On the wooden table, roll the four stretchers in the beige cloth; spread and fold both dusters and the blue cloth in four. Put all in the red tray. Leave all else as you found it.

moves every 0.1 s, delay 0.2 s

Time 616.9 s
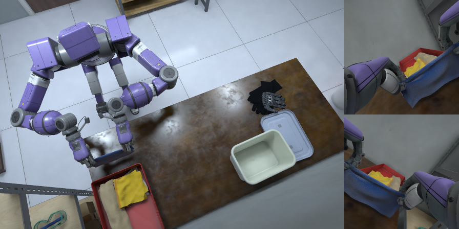C569 R404769295519592466535461415003t516542622i523560625m506560624r490543556e316761346 L444769312510592462468539586002t517458622i523441625m506441624r489457556e494743394

R503507496495501498500 L504507495495500499500
R505510496493501498500 L504510495492501498500
R505512496491500497500 L504512496491501497500
R503512499491500496500 L503511497491501496500e503509505
R501511501491500497500 L502511499491500497500e502508504
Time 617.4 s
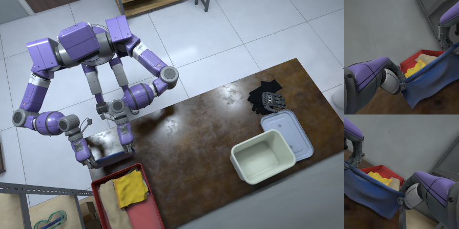C569 R406772293522588457533452419003t516542622i523560625m506560624r490543556e316766348 L446772309512588453470548582002t517458622i523441625m506441624r489457556e495747395

R499510505493501498500 L500509504493500498500
R498509509495500498500 L497509509496500498500
R496508512497500498500t500506498 L495508512497500499500
R495507514498500499500 L495507514497500499500
R495507513e492502506 L496508513
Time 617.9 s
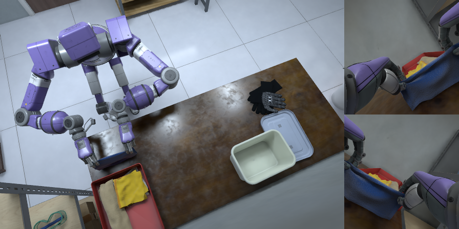C569 R405777296526581447530442425002t516543622i523561625m506560624r490543556e312771352 L445777312516582444472558577002t517458622i523441625m506441624r489457556e496752397

R496507512499500500500i499495499e493501505 L496508512
R496508511e494502505 L496508511
R496508511m499495498 L497507511
R496507510 L497507511
R497508511 L496508511
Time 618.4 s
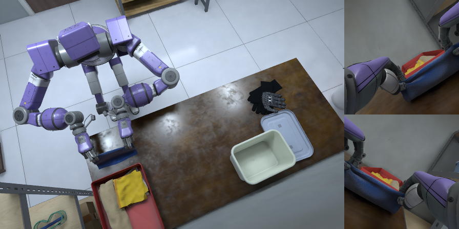C569 R403781303526580446530440426002t516543622i523560625m506560624r490543556e309773355 L443781318516581443472559576002t517458622i523441625m506441624r489457556e496755399

R497509510t501507498m500495498 L496509511
R496509510 L497509510
R496509510i500495498 L497509510e500503501
R496509510i500494498 L496509510
R496509510501500500500m500494498 L496509509
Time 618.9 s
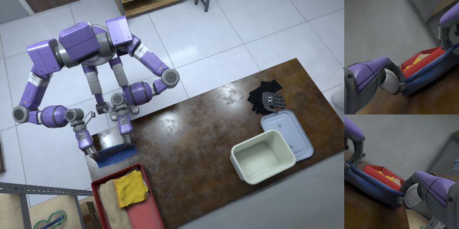C569 R401786308526580446530440426002t516543622i523560625m506560625r490543556e306775359 L441786324516581443472559576002t517458622i523441625m506441624r489457556e497758400

R497509510502500501500 L497509510501500500500
R497509509502500501500 L497509510502500501500
R497509509502500501500t500508497 L497509509503500501500
R497509510503500501500 L497509509504500501500
R497508510504500501500 L497508510504500501500
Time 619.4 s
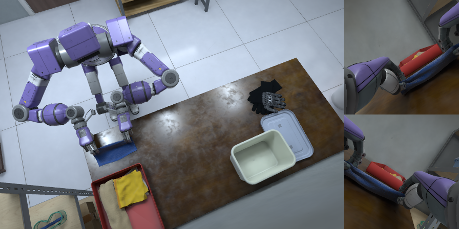C569 R399791313525582449531443424002t516543622i524560625m506559625r490543556e304777361 L439791329515583446472556578002t517458622i523441625m506441624r489457556e496761401

R497505507504500501500 L497505508503500501500
R498504505503500501500e499496498 L498504505503500501500
L499502503
L500501501
hold
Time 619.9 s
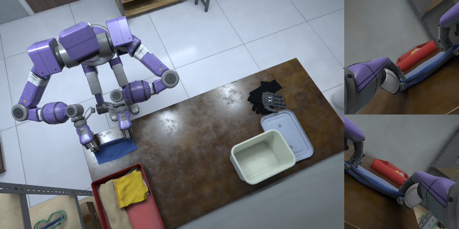C569 R398793316524585453532447421002t516542622i524560625m506559625r490543556e303776361 L438793332514585450471552580002t517458622i523441625m506441624r489457556e496762402

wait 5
R499500500501500501500
L500500500501500501500
R500499500502500501500t500507498 L500500500502500501500
R500500500503500501500t500506498i499495499m500495498 L500500500503500501500m500504499
R500500501503500501500t500503499i499497499m500497498r500499502 L500500501503500501500t499497499i499504499m500503499r501501502e501494499
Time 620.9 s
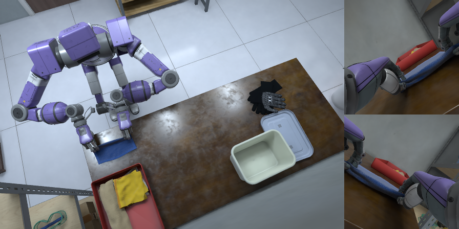C569 R398793317523586454532449421002t516542622i524560625m506559625r490543556e303776361 L438793332513586450470551581002t517458622i523441625m506441624r489457556e496762402

R499500501503500501500t499495501i499500500m500500499r500498506 L499500502503500501500t499505501i500499500m500499500r501501505
R499499502503500501500t499488502i500504500m500504500r500499507 L499499502503500501500t498511502i500496500m500495501r501502509
R499500502503500501500t499490502i500502501m500503501r500500507 L499500502503500501500i500497500m500496501r500502508
R499500503503500501500t499488501i500506500m500507501r500499505 L499500502502500501500t499512501i500494500m500493501
R499499504504500502500t500496500i500502500m500502500 L499499504503500502500t500505500i500497500m500497500
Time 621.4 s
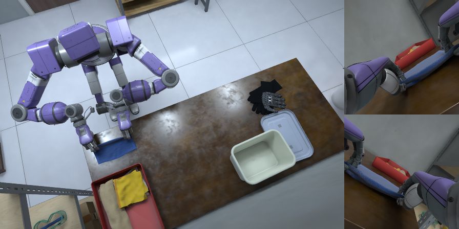C569 R397793317521588459533454418012t515535624i523562625m507561625r490541562e304775360 L438793333512589455470546583012t515465624i523438625m506439625r490459563e496760401

R498495507507500503500t500495500i500505500m500505500 L498495507507500503500t500505500i500495500m500495500r500500501
R497489509510500504500t500499500i500502500m500502500 L497489509511500504500m500498500
R496480506513500505500t500496500i500504500m500504500 L499481507513500505500t500504500i500496500m500496500
R497475501514499505500t500498500i500502500m500502500 L501475503513500505500
R499475499512496505500t500496500i500504500m500504500 L504474501512501504500t500503500i500498500m500497500e504477497
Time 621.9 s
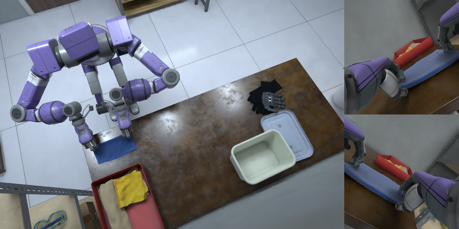C569 R396789321516595472535468412026t515526624i523567625m507568625r490540566e306771356 L437789337506595468467532589028t515474624i523432625m506432625r490460566e497757400

R500481498508492505500t500498500i500502500m500502500 L505478501509502502500t500503500i500498500m500498500e505478499
R500486497505487505500t500496500i500503500m500503500 L508483501506502501500m500498500e507485504
R501489497504485504500t500498500 L510487501504502500500i500498500m500498500
R502492496503484504500t500497500i500503500m500503500 L512489501503503500500
R503493495502484504500 L513490501503503499500t500502500i500498500m500499500
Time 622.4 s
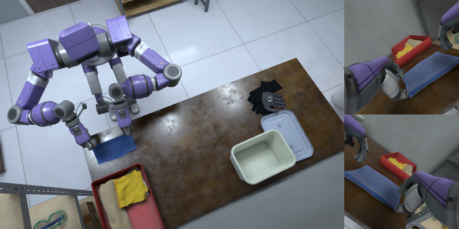C569 R395780321510599487549484415034t515522624i523571625m507572625r490540566e307763351 L439779338502598482468518593034t515478624i523429625m506428625r490460566e500748401

R504494495502484503500t500497500i500503500m500503500 L515491501503503499500m500499500
R504496495503484503500 L515492502503503500500i500498500m500498500
R504496495503484504500t500497500i500502500m500503500 L515492502503503500500
R504497495502484504500i500502500 L515492502503503499500t501501500
R504498495501484502500t501497500i500503500m500502500 L515492503502503499500
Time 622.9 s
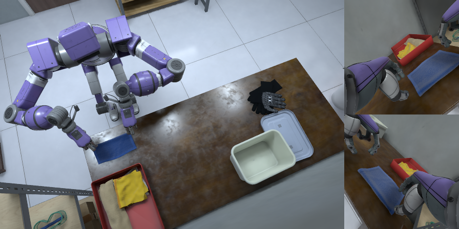C569 R397777318506600495575493434042t514519624i524575626m507576625r490540566e308760350 L447774339502599488474512596039t514480624i523426625m507426625r490460566e504744407

R504498496501484501500i500502500e502495497 L515492504501504500500t500502500i500499500m500499500
R504498496501484501500t500497500i500502500m500502500 L515491504500504500500
R505498496500484501500i500502500 L516491504500504500500
R505499496500484501500t500497500i500503500m500503500 L516492504500504500500
R506499496500483500500 L517492504500505500500i500499500m500499500
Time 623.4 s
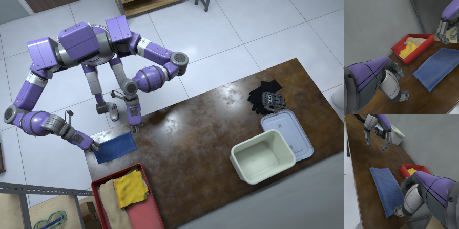C569 R399776317504600498590496456048t515515624i524578625m507578625r490540566e310758347 L454770341502599490480511597042t515482624i524425625m507425625r490460566e508742415

R506499496500483500500t500497500i500503500m500503500 L518493505500505500500e508493522
R507499496500484501500 L518493505500504500500t500501500
R507499496500484501500t500497500i500502500m500503500 L519492505500504500500
R507500496500484501500i500502500 L518493505500504500500
R506500497500487501500t500498500 L515495504500504500500
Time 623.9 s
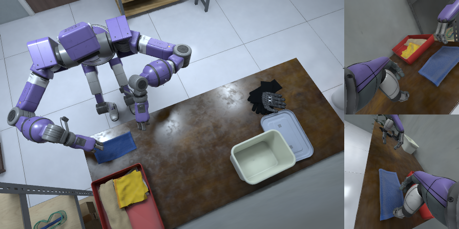C569 R403775314503600499599497487056t515511624i524582625m507583625r490540566e317758345 L464766344501599490489511599044t515482624i524424625m507424625r490460566e512739426

R504500498500491500500 L510497503
R502500499 L506498502
R500500499500499500500
R500500500
hold
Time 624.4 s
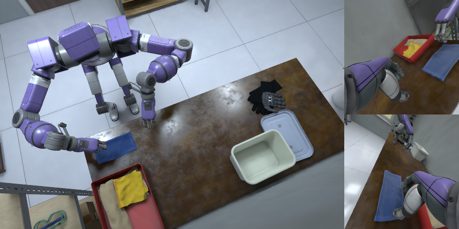C569 R404775313502600500600498502059t515509624i524584625m507584625r490540566e321757343 L469764345501599489493511599044t515483624i524424625m507424625r490460566e513739431

R501500500500499500500t500499500i500501500m499501500
R505502501500497500500
R511505501500494500500t500498500i500502500m500502500
R517509502500490500500t500499500
R520513503500486500500t500498500i500502500m500502500
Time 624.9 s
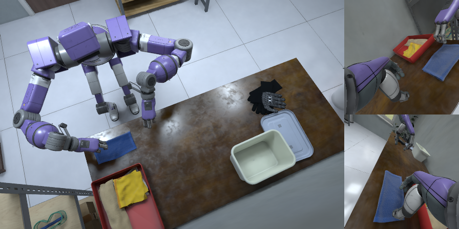C569 R407777314502600500600498508062t515508624i524585626m506585625r490540566e323758342 L469764345501599489493511599044t515483624i524424625m507424625r490460566e513739431

R520515503500485500500
R519516503500485500500
R518517503500487500500i500501500m500501500
R517518503500488500500
R515521503500491500500
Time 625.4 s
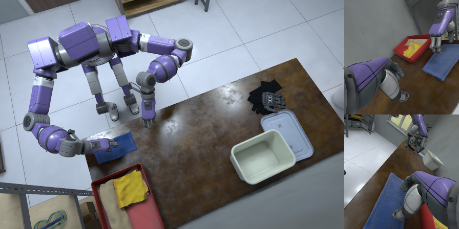C569 R417785315502600501594498533065t515507624i524587626m506587625r490540566e335760340 L469764345501599489492511599044t515483624i524424625m507424625r490460566e513739431

R512522502500494500500
R506518501
R502513500
R500507500
hold
